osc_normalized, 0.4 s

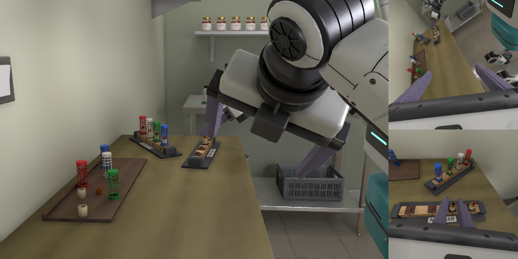R 578 -398 924, 77 -14 -62, -18 -98 0, 24. L 387 258 1059, 17 -76 -62, -93 8 -35, 128. Base. Camera 380 747 1196, 20 -95 -22, -98 -20 0

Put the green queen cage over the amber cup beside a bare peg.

[0.078, 0.400, 0.177, 0.002, 0.000, 0.108, 0.35, 0.000, 0.000, 0.000, 0.000, 0.000, 0.000, -1.00, 0.000, 0.000, 0.000]
